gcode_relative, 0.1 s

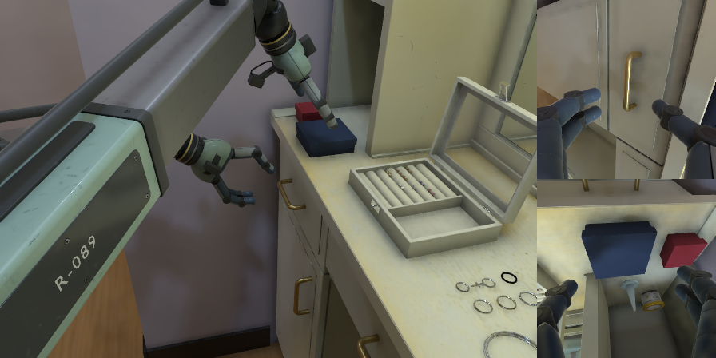R 827 -66 943, 48 -26 -84, 64 76 13, 114, tips 0 -66 146, 12 65 147, -12 65 147. L 745 16 779, 57 -57 -59, 42 -42 81, 58, tips 0 38 146, 12 -37 147, -12 -37 147. Camera 99 -402 1287, 72 44 -54, 52 -85 0

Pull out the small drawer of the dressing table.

T1 G91 G1 X0.6 Y-0.2 Z-1.5 A0.0 B0.0 C0.0 S114.3
T2 G91 G1 X0.8 Y-0.9 Z-1.0 A0.0 B0.0 C0.0 S54.6
T2 M100 (thumb) 0.0 -3.6 0.0
T2 M100 (index) 0.0 3.7 0.0
T2 M100 (middle) 0.0 3.6 0.0
